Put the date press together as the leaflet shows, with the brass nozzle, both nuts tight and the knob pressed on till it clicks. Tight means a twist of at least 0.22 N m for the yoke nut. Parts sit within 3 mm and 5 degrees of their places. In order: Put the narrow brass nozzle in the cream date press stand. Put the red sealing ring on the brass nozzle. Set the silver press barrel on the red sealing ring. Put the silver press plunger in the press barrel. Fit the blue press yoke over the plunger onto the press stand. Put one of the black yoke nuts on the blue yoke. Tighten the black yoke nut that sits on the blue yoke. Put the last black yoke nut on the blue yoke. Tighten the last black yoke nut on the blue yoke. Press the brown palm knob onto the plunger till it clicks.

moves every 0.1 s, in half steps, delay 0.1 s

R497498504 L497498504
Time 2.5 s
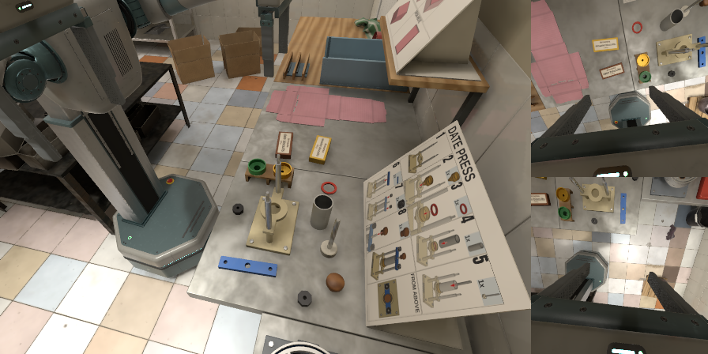C549 R431567330500600500470500404128e347504316 L505588422500600500471500404128e486551500

B503498497
B511493489
B521486479
L503502494 B531479469
B539473461
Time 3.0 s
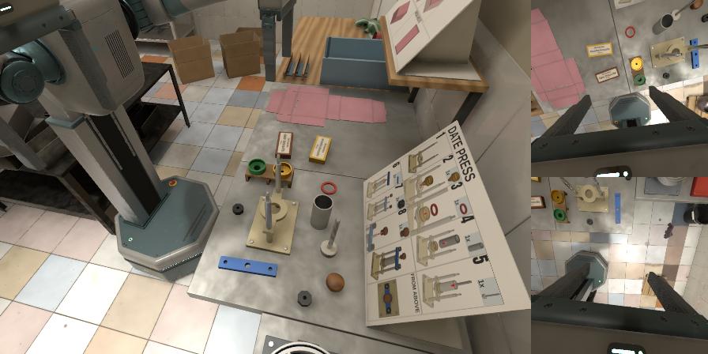C549 R429567319500600500465500406128e345504309 L509588407500600499465499406128e495551484

B545469454
B549466450
B550465448
B549465450
B545468453
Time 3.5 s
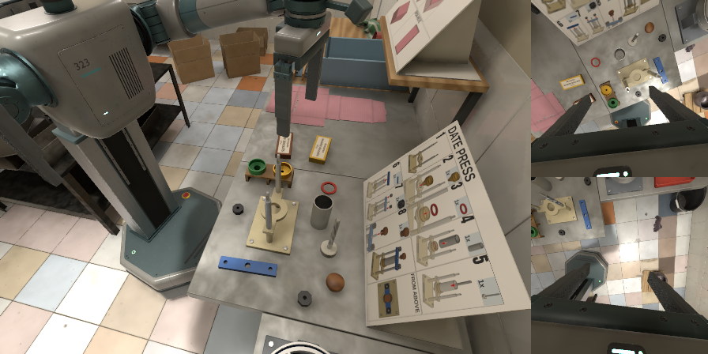C549 R422567284500600500450500413128e338504291 L515588358500600500450500413128e511551443

B540472458
B533478466
B524484475
B513491486
hold
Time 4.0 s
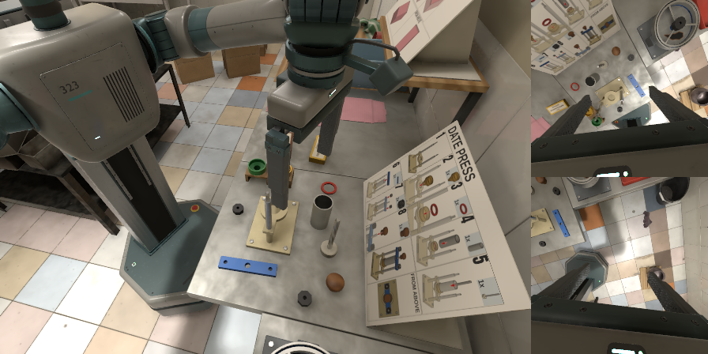C549 R412568258500600501439500420128e328504275 L514588319500600501440500420128e522551401

hold
hold
hold
hold
hold
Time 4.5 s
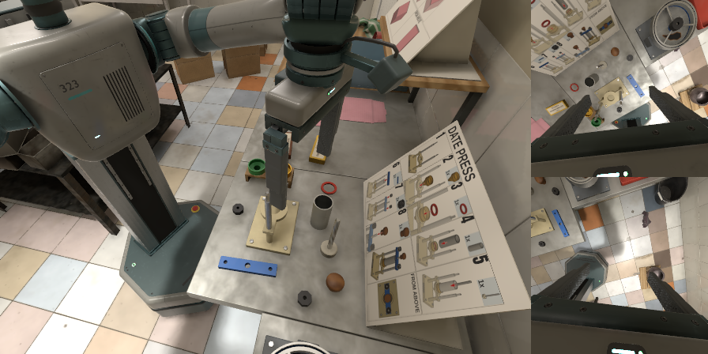C549 R412567258500600500439500421128e328504274 L513588320500600500440500420128e522551398

hold
hold
hold
hold
hold
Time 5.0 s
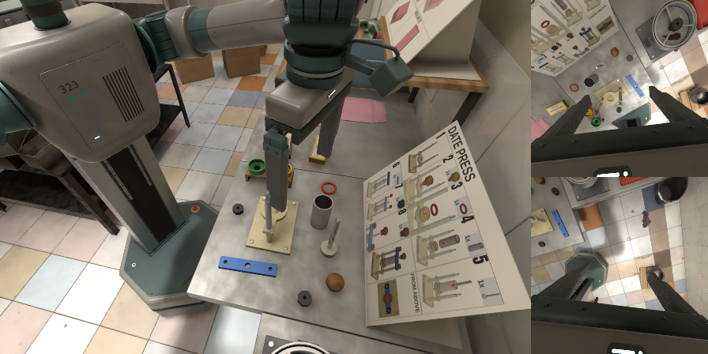C549 R412567258500600500439500420128e328504274 L513588320500600500440500420128e522551399

hold
hold
L500504516500488500460e504492511
L500512530500476500460e510484531
L502530554500466500460e520472565
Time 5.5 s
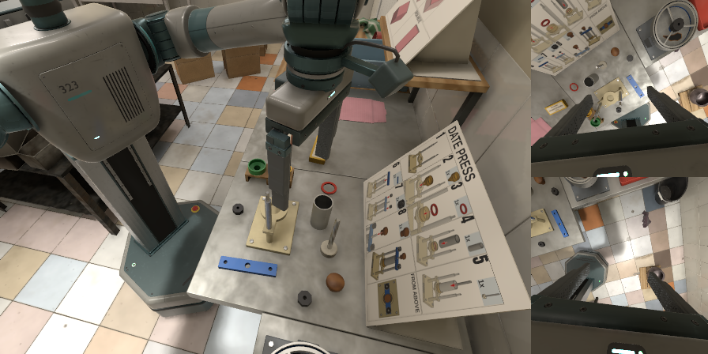C549 R412567258500600500439500421128e328504274 L513588320500600500442500419104e522551399

L504552573500462500483e526470588
L505570591498460501500e533488601
L504582603498460501500e537518605
L503588605499460503500e537538605
L504590607501462502500
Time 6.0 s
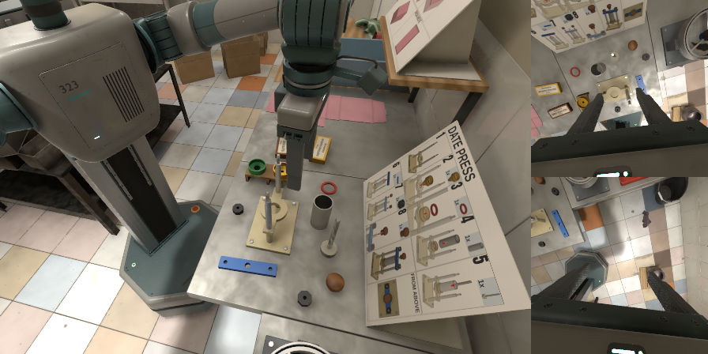C549 R412567258500600500439500421128e328504274 L515603338501600500469500405072e530549421

L503590605501462502500
L503590605501462502500
L502592606500460500500
L501592605500460500500
L496592605500462500500
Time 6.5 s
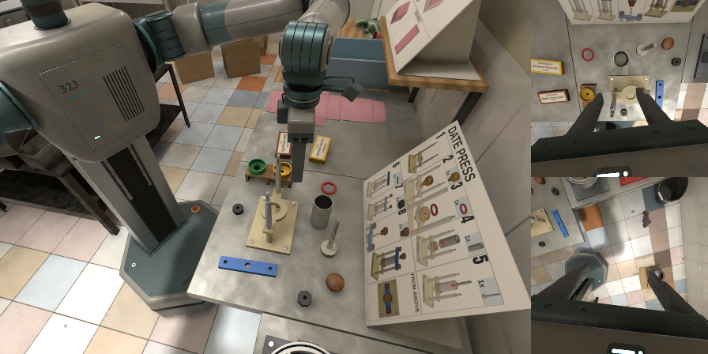C549 R412567258500600500439500421128e328504274 L516622359501600500496500400072e534559442

L491592603501462502500
L484590603501462502500
L478592601501462502500
L472588598500462500500
L470582590500460500500
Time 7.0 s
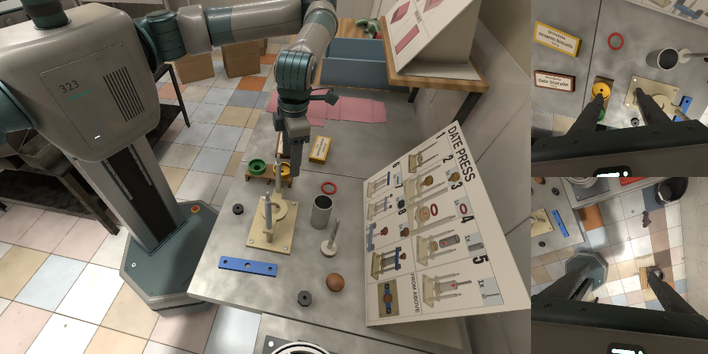C549 R412567258500600500439500421128e328504274 L513641380500600500524500403072e534571462

L472568573500460500500
L478552551500464500500
L486532528501474502500
hold
hold
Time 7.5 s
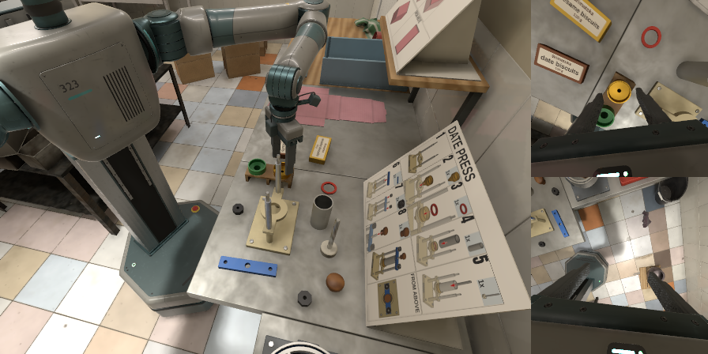C549 R412567258500600500439500421128e328504274 L509652390500600500545500411072e532577471

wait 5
L499498503
hold
hold
L498514501499500498500
L498530501
L498542501
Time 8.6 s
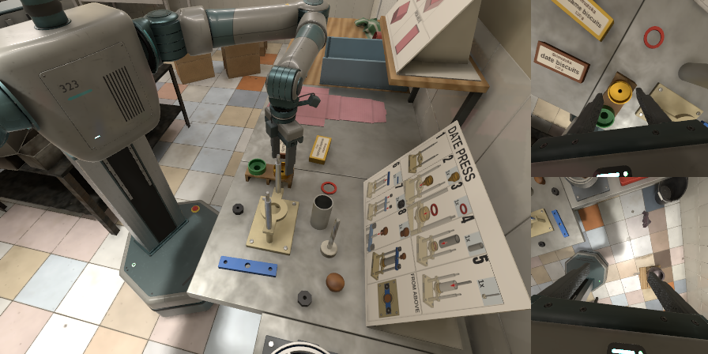C549 R412567258500600500439500421128e328504274 L509654390500600500545500411072e532578471

L500540500
L500528500
hold
hold
hold
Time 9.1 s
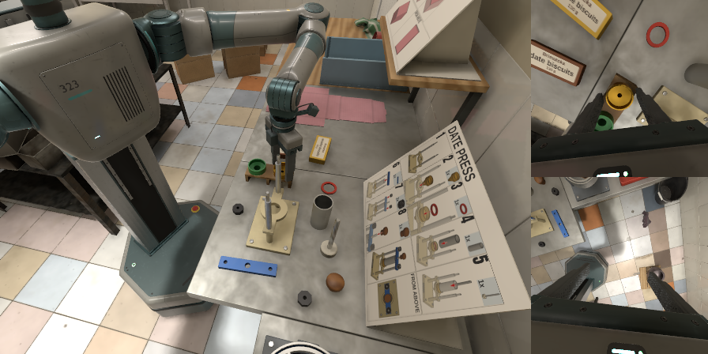C549 R412567258500600500439500421128e328504274 L509659390500600500545500411072e532581471

L496498502500500500476
hold
hold
hold
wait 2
L498478501
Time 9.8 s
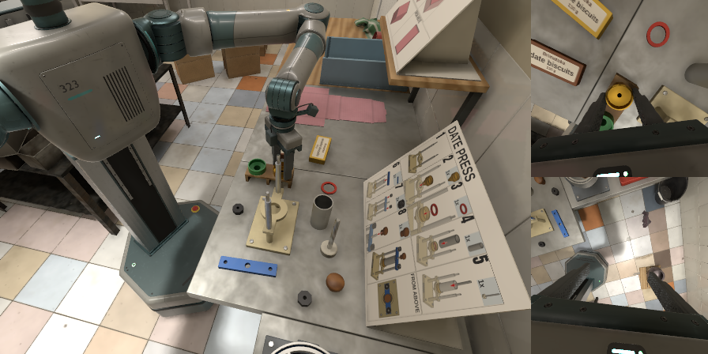C549 R412567258500600500439500421128e328504274 L509659390500600500545500411057e532581471

L498454501
L497426499500494500500
L488408495500486500500
L462408477500474500500e508448461
L433420457500464500500
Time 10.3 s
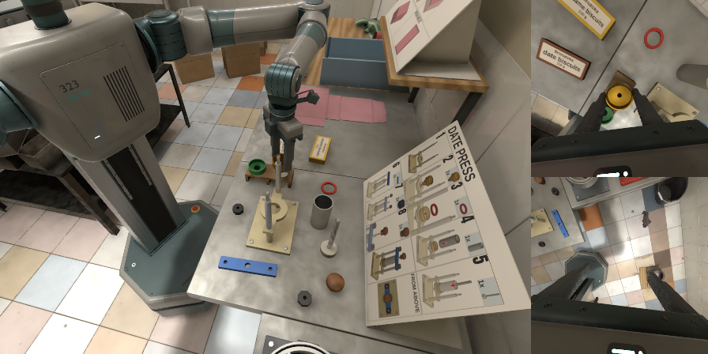C549 R412567258500600500439500421128e328504274 L508648389500600500549500413057e532577471

L408438437500456500500
L397450420500454500500
L406460404500452500500
L425466388498452501500e499470341
L464476376498452501500e492478356
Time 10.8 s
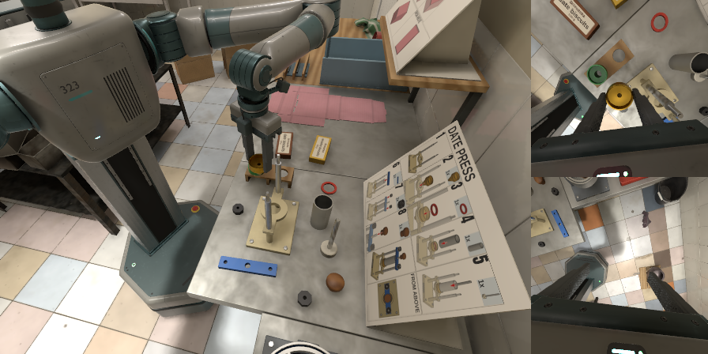C549 R412567258500600500439500421128e328504274 L489636372501600501576500435057e535567442

L502484371498454501500e489482385
L546496385498454501500
L575504408497454499500
L580514442497452499500
L567520468497454499500
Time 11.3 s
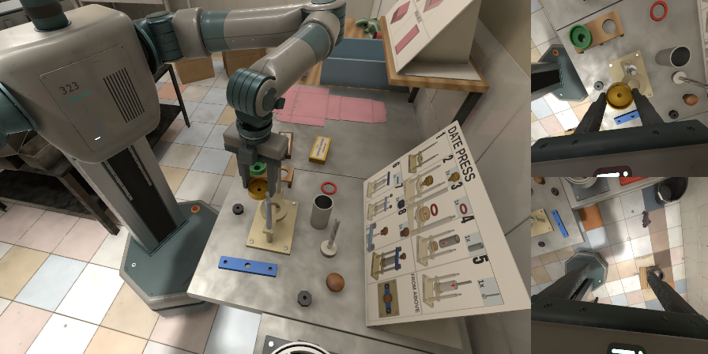C549 R412567258500600500439500421128e328505274 L496635349500600501593501463057e533566426

L542516488499468498500
L521508497499482498500
hold
hold
hold
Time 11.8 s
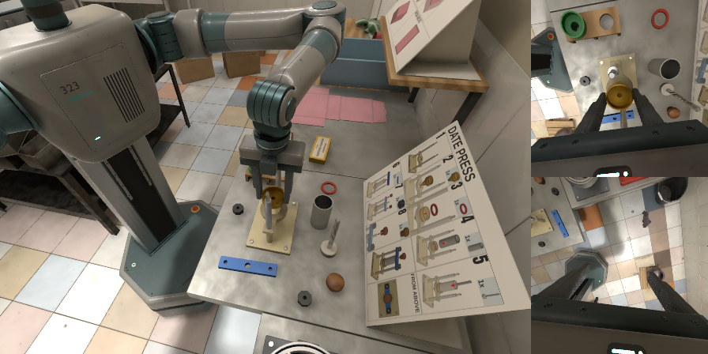C549 R412567258500600500439500421128e328505274 L501638347500600500597500477057e534567426

hold
hold
hold
L500498504
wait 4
L497500504
L498504505
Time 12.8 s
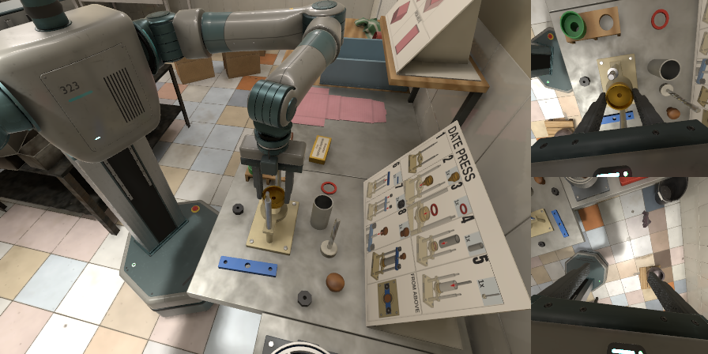C549 R412567258500600500439500421128e328505274 L502638348500600500597500477057e534567427

L498508505
L500510504
L499512503
L499512503
L499510503
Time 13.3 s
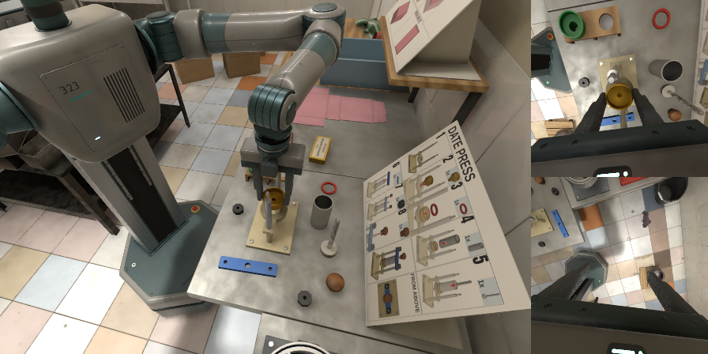C549 R412567258500600500439500421128e328505274 L502640348500600500597500477057e534569427

L499510503
L499510503
L499510503
L498510501
L498510501
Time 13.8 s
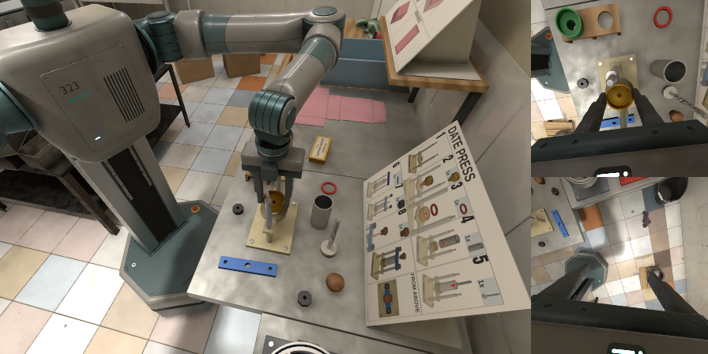C549 R412567258500600500439500421128e328505274 L502643348500600500597500477057e534571427

L499512503
L499510503
L499510503
L499510503
L499510503
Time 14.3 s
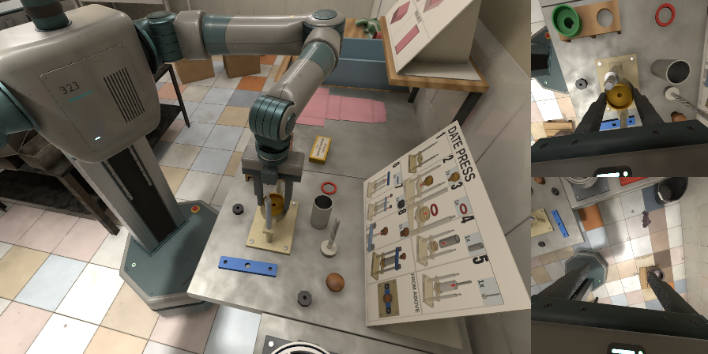C549 R412567258500600500439500421128e328505274 L502646348500600500597500477057e534573426

L499510503
hold
hold
hold
L499500503500500500515
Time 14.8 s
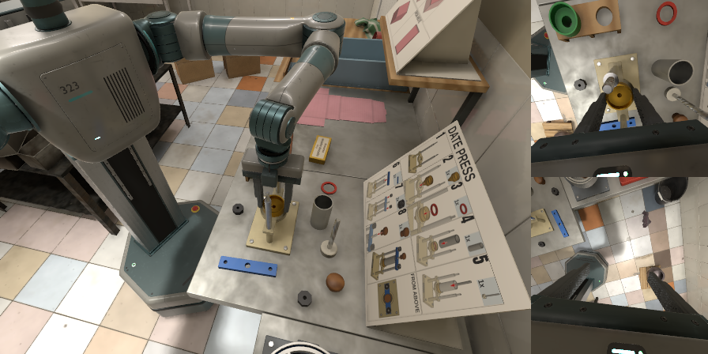C549 R412567258500600500439500421128e328505274 L502648348500600500597500477057e534573426

hold
hold
hold
L499496503
L499482503
L501464502
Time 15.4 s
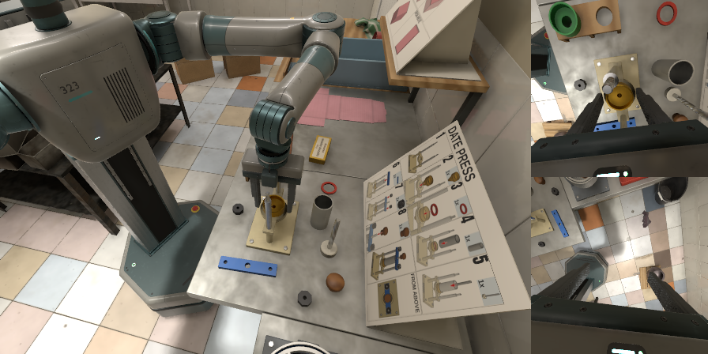C549 R412567258500600500439500421128e328505274 L502647348500600500597500477072e534573426

L513450502
L532446500
L564452499e502472520
L592462502e503480526
L613476518e504488541
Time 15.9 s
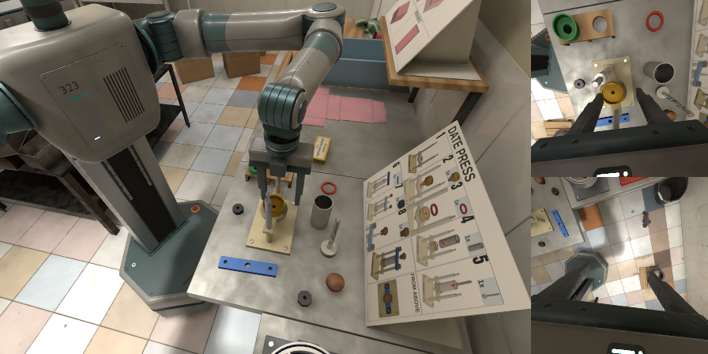C549 R412567258500600500439500421128e328504274 L510638348500600500597500477072e534568429

L617490538499500498460
L607506566499500498460
L591520587499500498460
L577538599500500500460
L568554602500500500468
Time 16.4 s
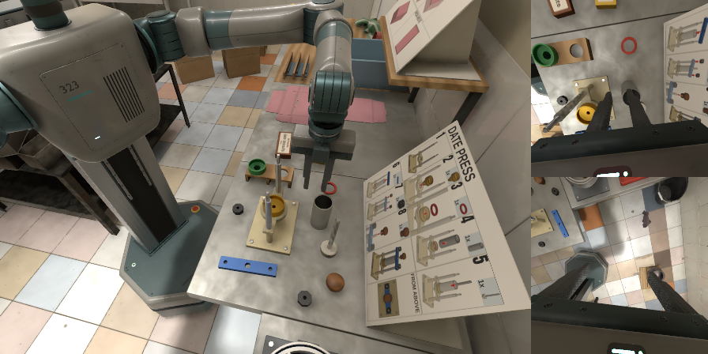C549 R412567258500600500439500421128e328505274 L530639358500600500597500477032e535569441

L565568597
L561578590e493536579
L553586576e492538564
L541590562e493538545
L527580540
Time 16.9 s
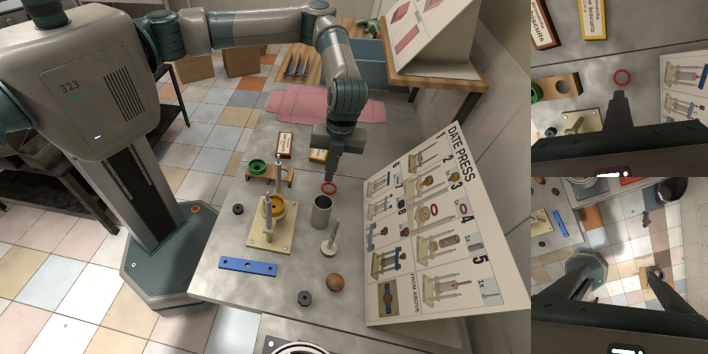C549 R412567258500600500439500421128e328504274 L544656377500600500597500477000e534578461

L514562522499500498500
L506538511
hold
hold
hold
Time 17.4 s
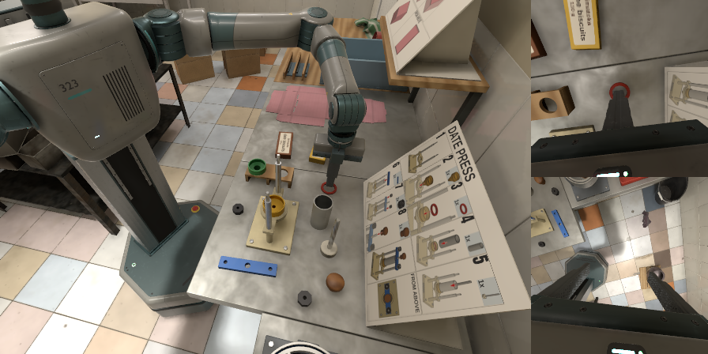C549 R412567258500600500439500421128e328504274 L546665380500600500597500477000e534582464

hold
hold
hold
L497498499
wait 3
L500508500
L500518500
L500526500
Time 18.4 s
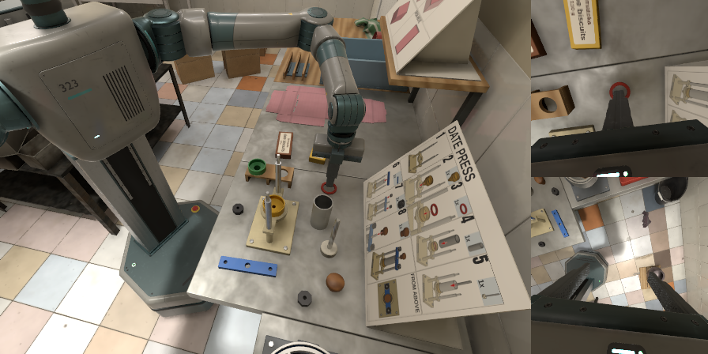C549 R412567258500600500439500421128e328504274 L545665380500600500597500477000e534582463

L501526502
L501518502
L499508503500500500514
L498502501500500500510
hold
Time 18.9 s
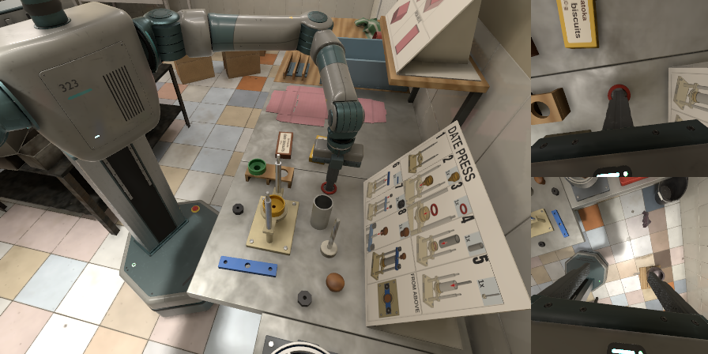C549 R412567258500600500439500421128e328504274 L546669380500600500597500477002e534584463

hold
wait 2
L497478499
L494458497
L482430487
L463412479
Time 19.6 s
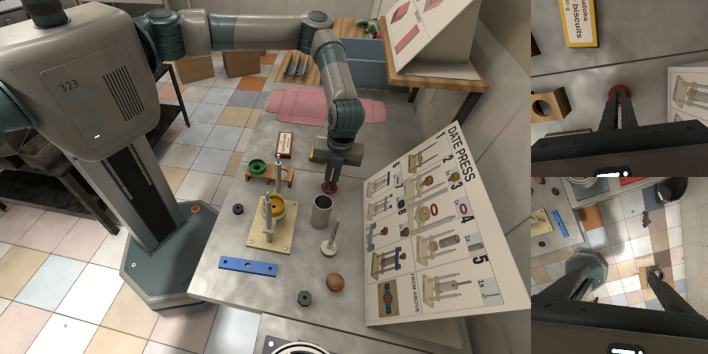C549 R412567258500600500439500421128e328504274 L545666379500600500597500477007e534582463

L444402465e508454468
L431402454
L422410442
L421418432
L423430419
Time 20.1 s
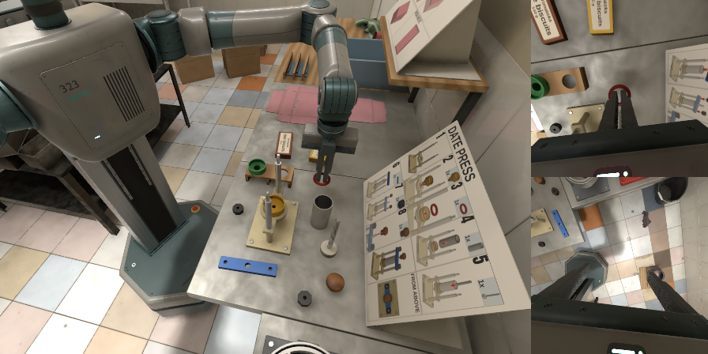C549 R412567258500600500439500421128e328504274 L533647371500600500597499477007e535573454

L423444410
L418460406e498474389
L410478411e494480389
L401496432
L396510457
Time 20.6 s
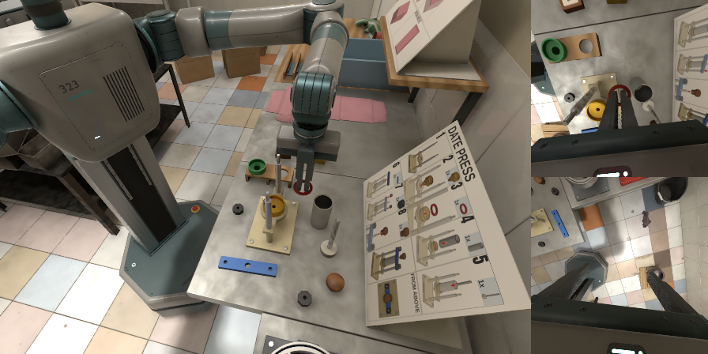C549 R412567258500600500439500421128e328504274 L517638352500600500597500477007e535568433

L411520479
L434524493
L463518500
hold
L494502501
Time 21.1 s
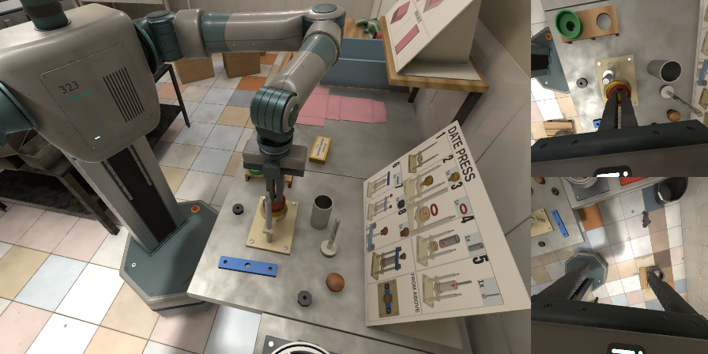C549 R412567258500600500439500421128e328505274 L502642348500600500597500477007e534569427

hold
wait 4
L502500504
hold
hold
hold
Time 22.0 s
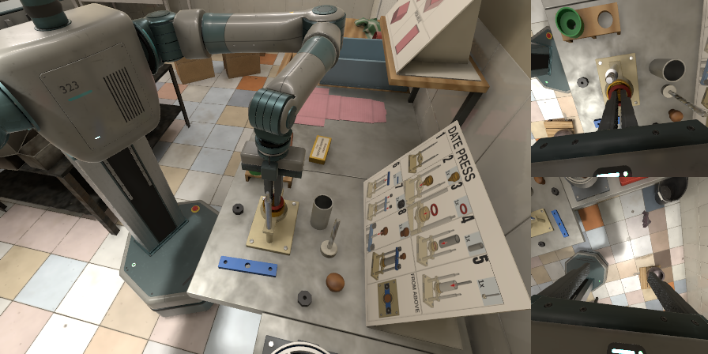C549 R412567258500600500439500421128e328505274 L502642348500600500597500477007e534570427

hold
L498502505
L497506506
L497510506
L497512504
L499512503
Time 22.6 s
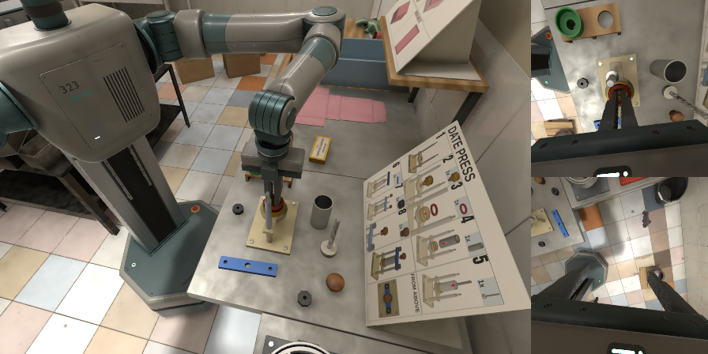C549 R412567258500600500439500421128e328505274 L502644348500600500597500477007e534571427

L499512503
L499512503
L499512503
L499512503
L498510501
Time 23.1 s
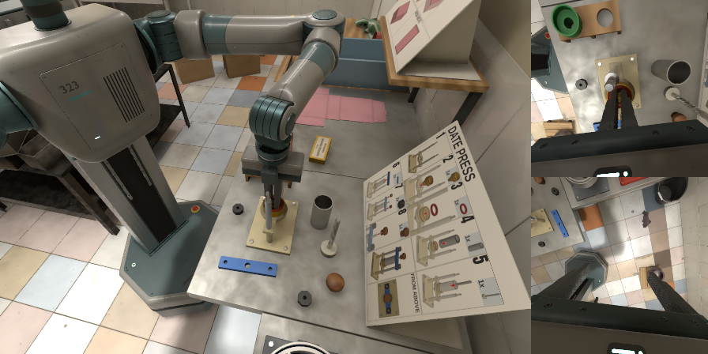C549 R412567258500600500439500421128e328505274 L502647348500600500597500477007e534573427

L498508501
hold
hold
hold
L499500503500500500495
hold
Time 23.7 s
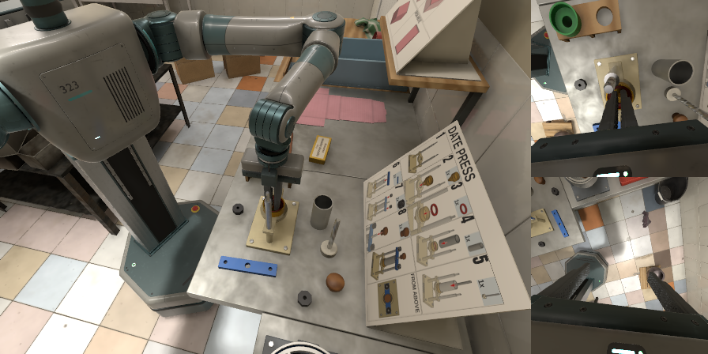C549 R412567258500600500439500421128e328505274 L501648348500600500597500477005e534573426

hold
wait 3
L499488503
L499472503
L504456503
L508446502
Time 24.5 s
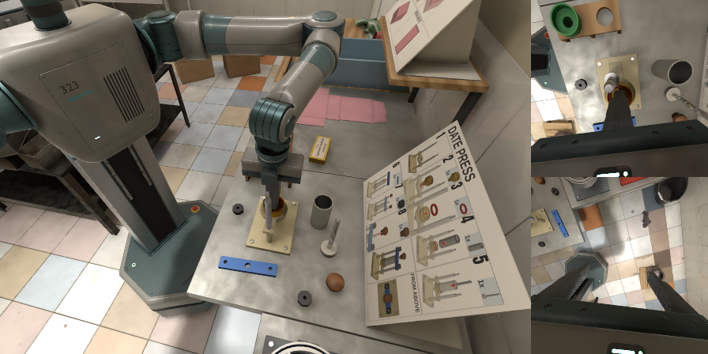C549 R412567258500600500439500421128e328505274 L501646348500600500597500477000e534572427

L526448502
L554460502
L583476502
L608492505e503494526
L616502507500500500540e503500521
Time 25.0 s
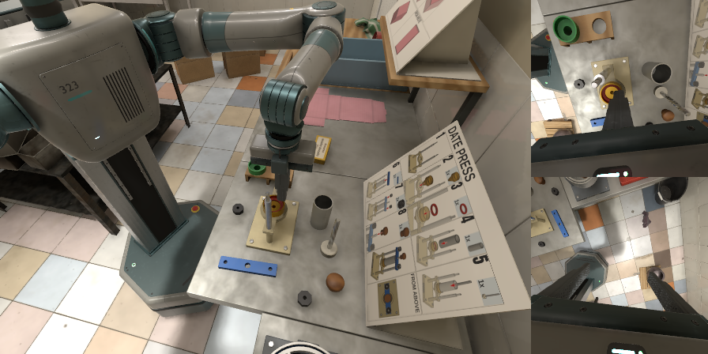C549 R412567258500600500439500421128e328505274 L511637348500600500597500477000e534568431

L616510507500500500540
L600514507500500500540
L576516506499500498534
L549512505
hold
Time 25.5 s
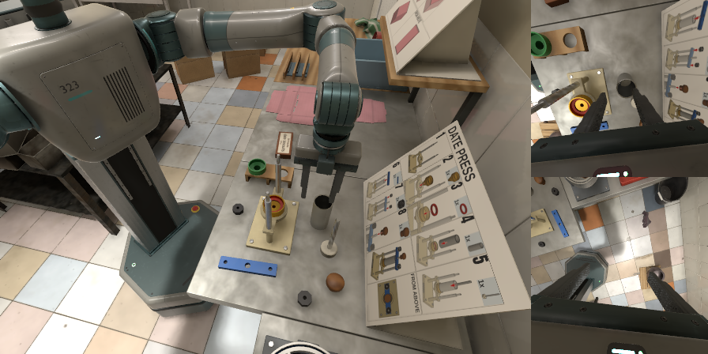C549 R412567258500600500439500421128e328505274 L532640349499600500597501477068e535570434

L509502504
L501500502
hold
hold
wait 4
L498512501
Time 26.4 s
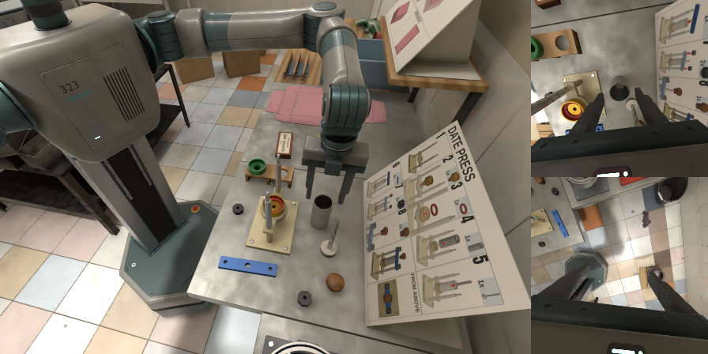C549 R412567258500600500439500421128e328505274 L534641349500600500597500477068e535570434

L498526501
L498544501
L499552503
L499550503
L499540503
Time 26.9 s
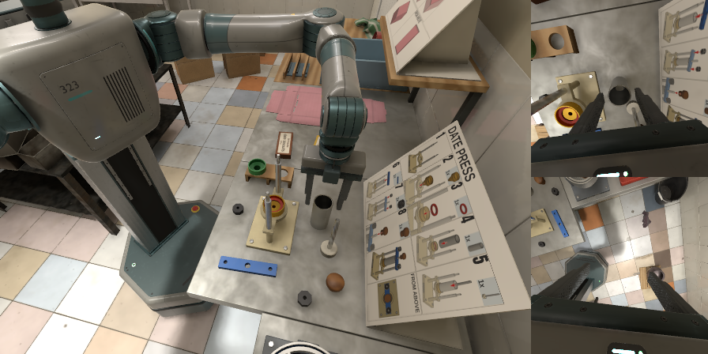C549 R412567258500600500439500421128e328505274 L534648349500600500597500477068e535573434

L499524503
hold
hold
hold
L498500501500500500472
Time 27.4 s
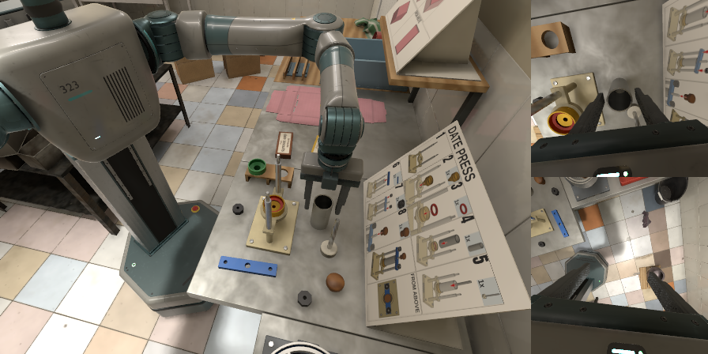C549 R412567258500600500439500421128e328505274 L534652349500600500597500477068e535576434

hold
hold
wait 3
L499478503
L496456502
L489420501
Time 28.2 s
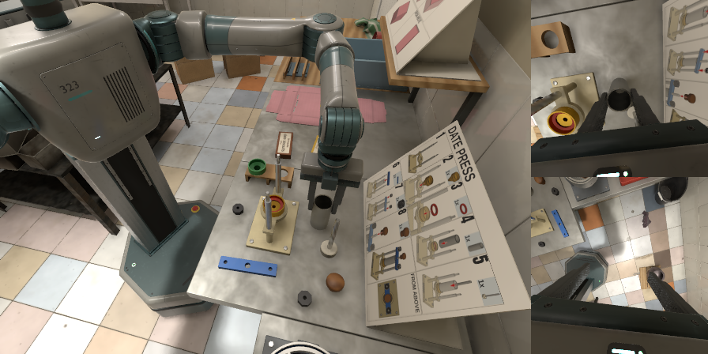C549 R412567258500600500439500421128e328505274 L534651349500600500597500477049e535575434

L475392500
L456376499
L436378499e493432488
L415392499
L402412500
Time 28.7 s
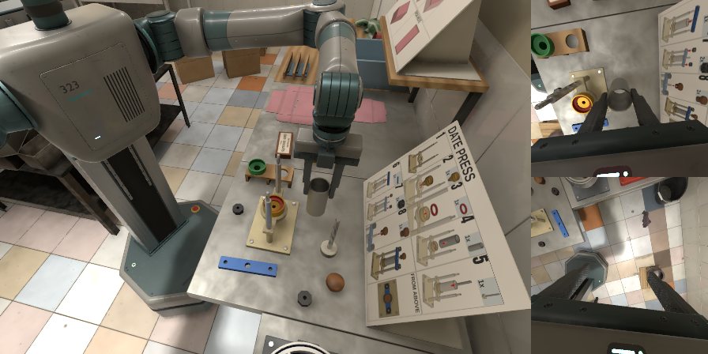C549 R412567258500600500439500421128e328504274 L526630348500600500597500477049e534563433

L388446500
L385478499
L402506501
L430518502
L460518502
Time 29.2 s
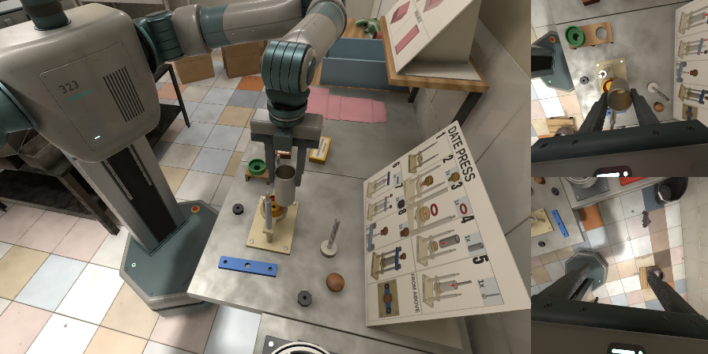C549 R412567258500600500439500421128e328504274 L505623348500600500597500477049e533559428

hold
hold
hold
hold
hold
L499500503
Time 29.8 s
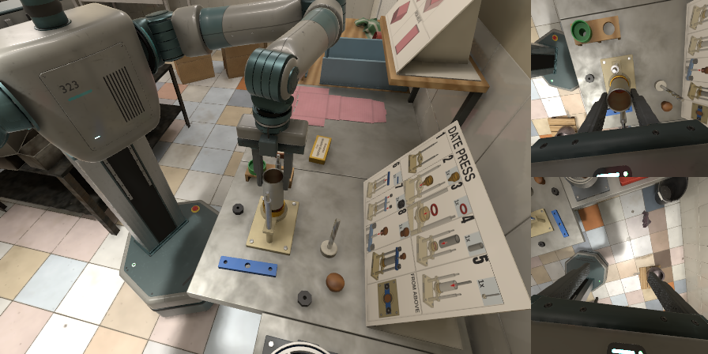C549 R412567258500600500439500421128e328504274 L501625348500600500597500477049e533560427

L500504504499500498500
L500508504
L497510504
L499510503
L499510503
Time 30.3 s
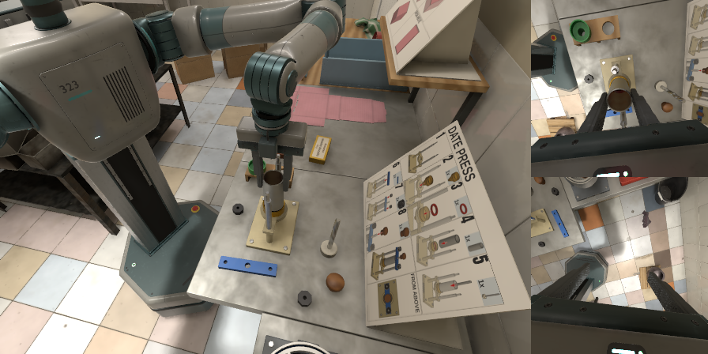C549 R412567258500600500439500421128e328504274 L501627348501600500597499477049e533561427

L499508503
L499508503
hold
hold
hold
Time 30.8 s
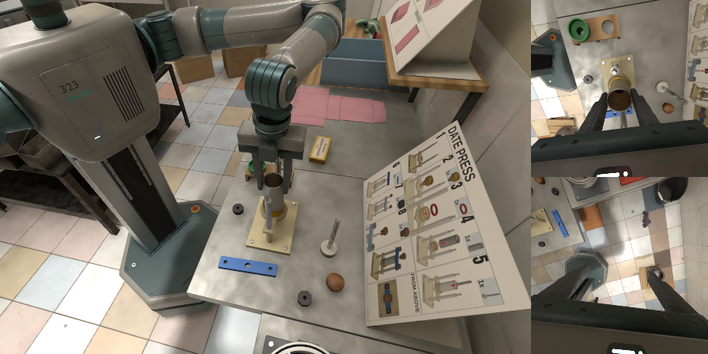C549 R412567258500600500439500421128e328504274 L502629348501600500597499477049e533562427

L499502503500500500519
hold
hold
hold
L499488503
L499468503
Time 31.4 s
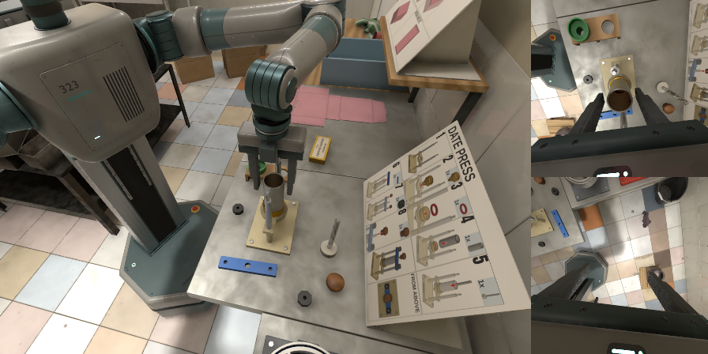C549 R412567258500600500439500421128e328504274 L502629348500600500597500477068e533563427

L501446502500504500500e495466498
L502430499500512500500
L515432494500522500500
L532444484500532500500
L556464474500540500500
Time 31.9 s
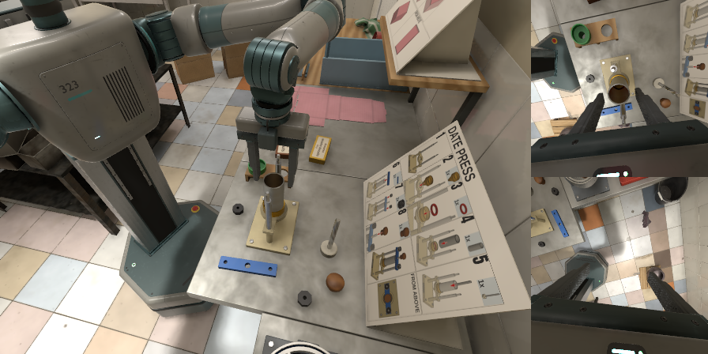C549 R412567258500600500439500421128e328504274 L503618347501600500595499470068e532556427

L577482462500544500500
L589500453500546500472
L593514449500546500500
L592524447500546500500
L590534448499546498500
